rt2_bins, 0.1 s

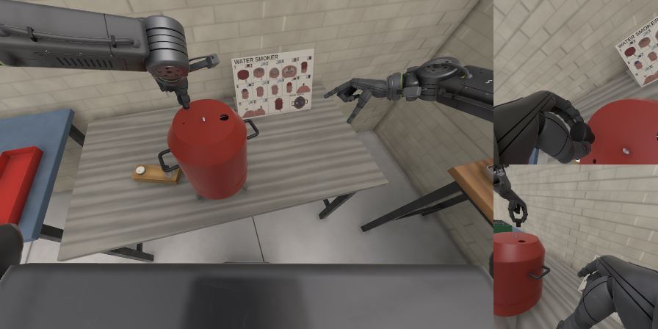R 544 -258 422, -17 55 -82, 80 57 21, 59, tips 13 -9 104, 13 88 104, 5 36 62, -8 34 55, -18 32 50. L 535 165 464, 1 0 -100, -88 -48 -1, 24, tips 12 -19 104, 20 -56 105, 5 -57 105, -9 -36 47, -18 -35 43. Base. Head 0 59. Camera 122 -1 816, 51 0 -86, 0 -100 0

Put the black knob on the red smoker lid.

0 128 128 128 128 128 128 69 128 128 128 128 128 128 128 128 128 128 128 128 128 128 128 126 121 128 128 129 129 224 128 128 128 128 128 128 128 128 128 128 128 128 128 128 128 128 128 128 128 128
